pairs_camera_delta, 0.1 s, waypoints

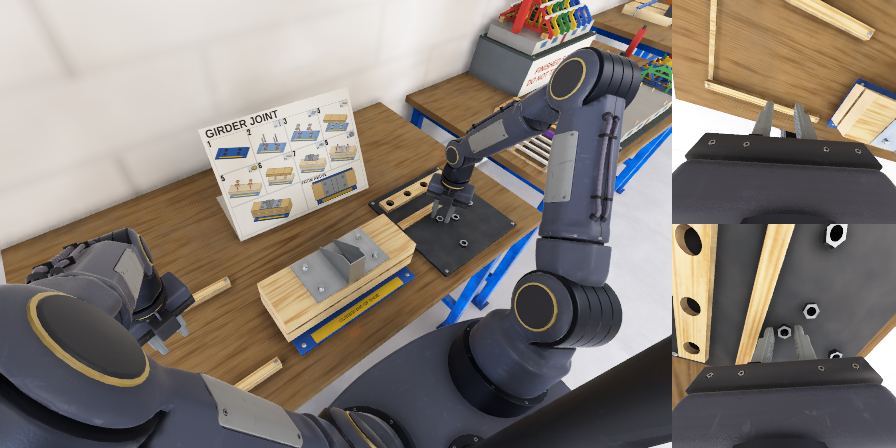R 296 -24 1007, -3 65 76, 89 36 -28, 29. L -276 191 600, -3 65 76, 62 -58 53, 29. Base. Camera 760, 3 -65 -76

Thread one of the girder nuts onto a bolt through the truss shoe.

R: position x=+0 y=+5 z=+5 rotation rx=+0.4 ry=+0.5 rz=+0.5 | L: position x=+1 y=+0 z=+0 rotation rx=+0.1 ry=-0.5 rz=-0.3 | base forward=+0 left=+0 turn_left=+0.0
